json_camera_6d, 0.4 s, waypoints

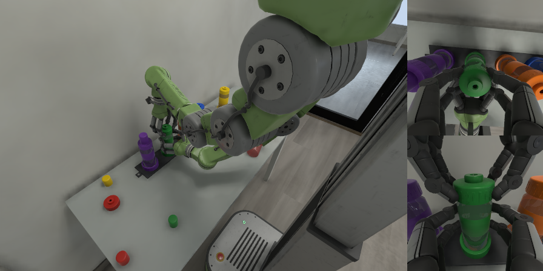R -170 15 939, -75 -30 60, 65 -51 56, 49, tips 19 -33 146, 18 32 146, -18 32 145, -18 -34 146. L -172 -28 902, -2 73 69, 59 -54 60, 39, tips 20 27 145, 18 -28 145, -18 -27 146, -18 28 146. Base. Camera 1507, 2 -73 -69
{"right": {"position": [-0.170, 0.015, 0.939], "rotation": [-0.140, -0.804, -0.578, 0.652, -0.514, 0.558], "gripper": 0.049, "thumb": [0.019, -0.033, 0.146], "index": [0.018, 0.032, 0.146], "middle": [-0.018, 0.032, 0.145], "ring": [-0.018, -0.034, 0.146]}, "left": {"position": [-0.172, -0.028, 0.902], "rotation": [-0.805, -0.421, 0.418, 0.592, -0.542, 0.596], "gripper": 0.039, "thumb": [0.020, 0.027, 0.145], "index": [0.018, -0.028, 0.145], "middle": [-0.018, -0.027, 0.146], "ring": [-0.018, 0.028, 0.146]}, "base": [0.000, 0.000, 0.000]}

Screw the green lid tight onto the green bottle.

{"right": {"position": [-0.170, 0.016, 0.939], "rotation": [-0.141, -0.803, -0.579, 0.641, -0.520, 0.564], "gripper": 0.035, "thumb": [0.018, -0.005, 0.136], "index": [0.019, -0.006, 0.132], "middle": [-0.017, -0.007, 0.130], "ring": [-0.017, 0.006, 0.131]}, "left": {"position": [-0.171, -0.029, 0.901], "rotation": [-0.652, -0.530, 0.543, 0.758, -0.433, 0.488], "gripper": 0.025, "thumb": [0.018, 0.002, 0.135], "index": [0.018, 0.009, 0.129], "middle": [-0.018, 0.009, 0.129], "ring": [-0.018, -0.008, 0.130]}, "base": [0.000, 0.000, 0.000]}
